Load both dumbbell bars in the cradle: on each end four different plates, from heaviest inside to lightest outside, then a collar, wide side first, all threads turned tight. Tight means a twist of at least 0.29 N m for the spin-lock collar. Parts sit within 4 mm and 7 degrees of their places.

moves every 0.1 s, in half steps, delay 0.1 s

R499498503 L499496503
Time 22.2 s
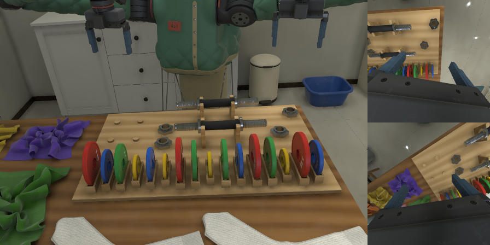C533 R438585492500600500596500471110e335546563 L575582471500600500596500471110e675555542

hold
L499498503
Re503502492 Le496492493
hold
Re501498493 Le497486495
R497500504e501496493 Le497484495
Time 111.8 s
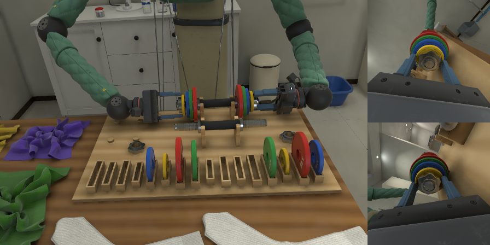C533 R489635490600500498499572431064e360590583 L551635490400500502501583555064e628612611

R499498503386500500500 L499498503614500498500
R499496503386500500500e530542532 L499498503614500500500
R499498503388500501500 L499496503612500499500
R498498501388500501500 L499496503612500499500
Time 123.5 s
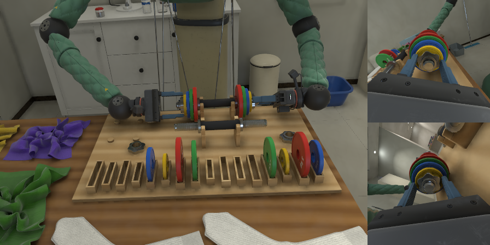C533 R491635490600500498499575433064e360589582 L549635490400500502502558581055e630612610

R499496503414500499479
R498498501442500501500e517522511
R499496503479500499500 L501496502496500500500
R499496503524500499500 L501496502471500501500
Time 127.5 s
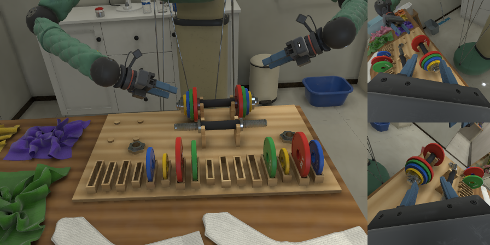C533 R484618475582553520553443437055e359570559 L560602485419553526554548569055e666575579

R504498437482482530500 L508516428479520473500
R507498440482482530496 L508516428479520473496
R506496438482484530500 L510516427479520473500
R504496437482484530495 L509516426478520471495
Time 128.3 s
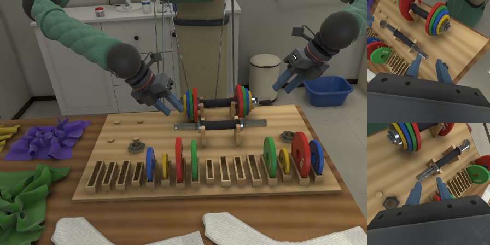C533 R486619448547586519586461467038e379548530 L564610453455586524586536535038e657569545

R504496437482482530500 L510514423478520471500
R504496437483482529496 L510512423478518471496
R505494435482484530500 L510512423479520473500
R505494435482484530496 L510512423479520473496
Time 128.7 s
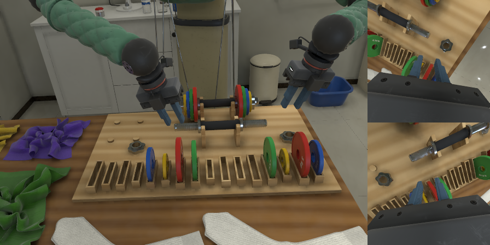C533 R487619435528595514595475481030e389541522 L566614438474595517595523519030e650568535

R504492437482484527500 L509512426479520473500
R504492442484484526500 L506512429480518474500
R502494456486488521500 L505508444483514480500
R501494472489492514500 L504502464489508488500
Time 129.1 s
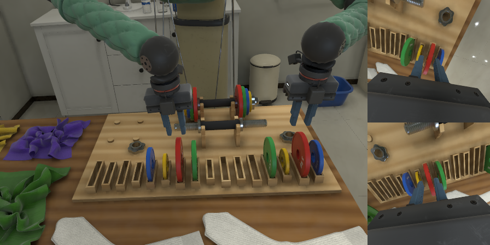C533 R489618420505600503600495496026e406532513 L568617420496600504600504501026e641567522

R498496488 L501498484493504495500
L498496496496502497500
hold
hold
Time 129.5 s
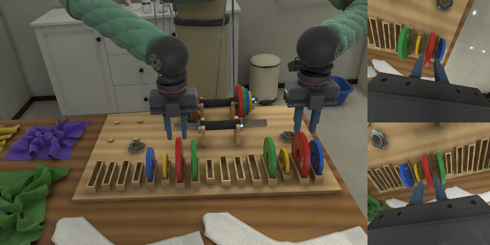C533 R488618417500600500600500498026e408531512 L568618416500600500600500498026e640567521

R499510503 L500510504
R501522502 L502524504
R500538504 L501538502
R500544504 L499542503
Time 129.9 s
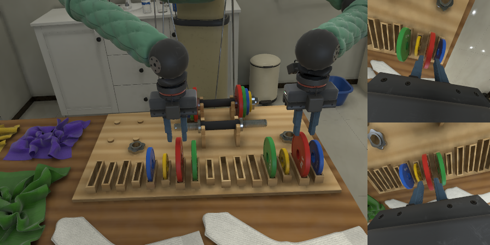C533 R489621417500600500600500498026e410533512 L569622416500600500600500498026e639568522

R497540504 L497538504
R498524501498500501474 L499524503500500500474
R499510503 L499510503
R498502505 L499502503
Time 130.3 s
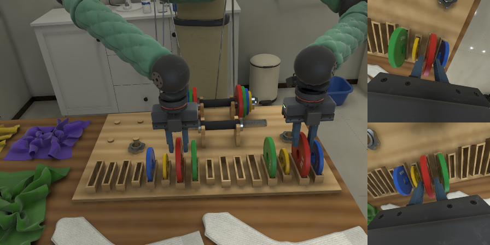C533 R489629417500600500600500498026e412537512 L569629416500600500600500498020e638571523

hold
hold
hold
hold
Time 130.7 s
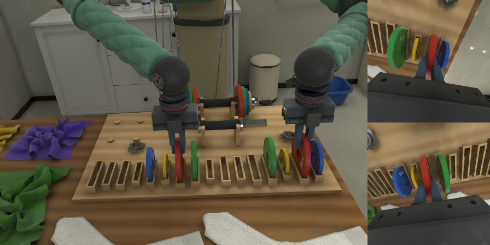C533 R489630417500600500600500498012e411537513 L569630416500600500600500498012e638571523

hold
hold
R499480503 L499482503
R499460503 L499462503
R499436503 L499436503
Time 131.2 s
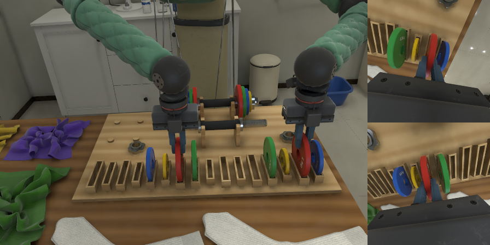C533 R489629417500600500600500498012e411537513 L569629416500600501600500498012e638571523

R500426504 L499424503
R498438505 L498438505
hold
R499488503
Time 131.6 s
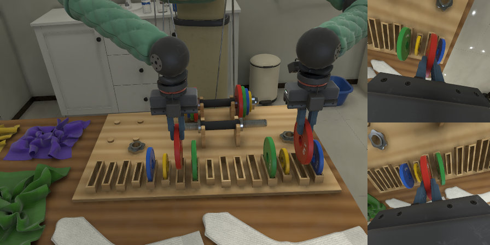C533 R489618417500600500600500498012e407530512 L569618416500600500600500498012e640567522

hold
hold
hold
R494484519 L496488518
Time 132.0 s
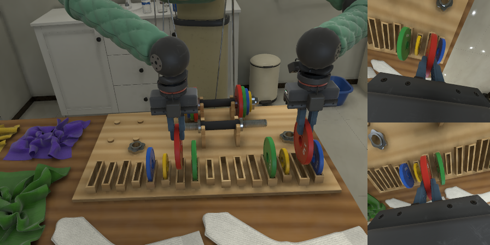C533 R489619417500600500600500498012e408530512 L569619416500600501600500498012e640567522

R489480535 L492488533
R483474558 L485488555
R480472575 L480488571
R473478588 L477492586
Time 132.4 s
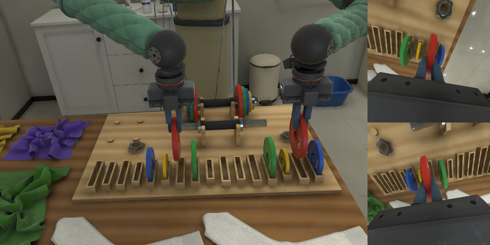C533 R486615427500600499600500498012e397528515 L566618426500600500600500498012e644567526

R467492593 L478494592
R464516584 L476500593
R464536570 L479510590
R475548565 L484526578500500500500
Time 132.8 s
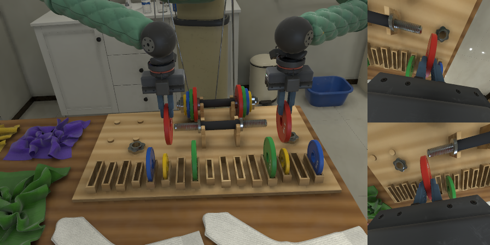C533 R479619444500600499600500498012e383530521 L562620445500600500600500498012e651568535

R487546563 L488536565
R497534551 L493532544
R504520538 L496522527
R515502520 L488508511
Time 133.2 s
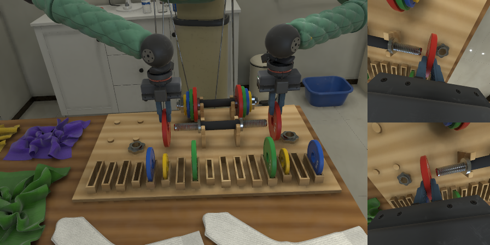C533 R478628455500600500600500498012e379535525 L560628454500600500600500498012e654569540

R522494509 L476498506
R527490504 L471490504
R526490502 L471488504
R517490502 L481490503
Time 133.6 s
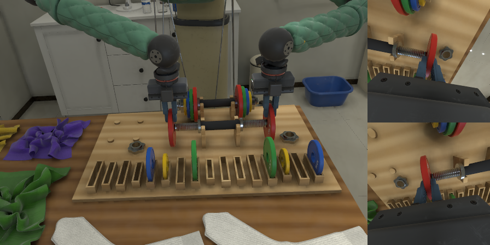C533 R484629455500600500600500498012e382536523 L555629455500600500600500498012e650572539

hold
L499490503
hold
R500490504 L496490502
R511490503 L486490503
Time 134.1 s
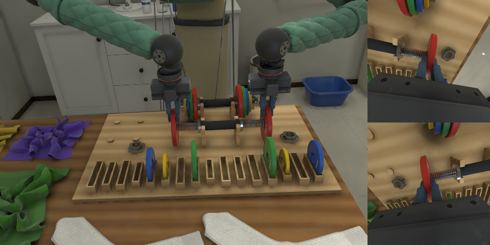C533 R485629455500600500600500498012e383536523 L554629455500600500600500498012e649573538

R526490502 L472490503
R544492502 L456490502
R553492502 L445492503
R550490501 L448490504
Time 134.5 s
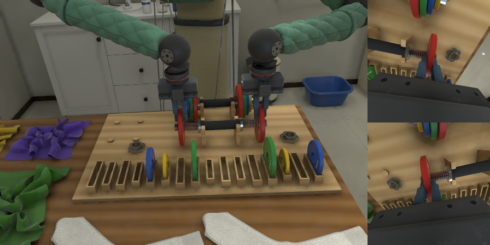C533 R491629455500600500600500498012e387536521 L548629455500600500600500498012e646575536

R539490502 L457490504
R529490503 L466490504
R520496503500500500510 L475496504500500500510
R511496503500500500506 L488496502500500500506
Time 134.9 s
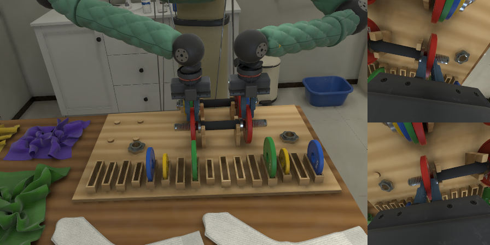C533 R499629455500600500600500498012e394537518 L539629455500600500600500498012e639580533

R506496504 L495496503
hold
hold
hold
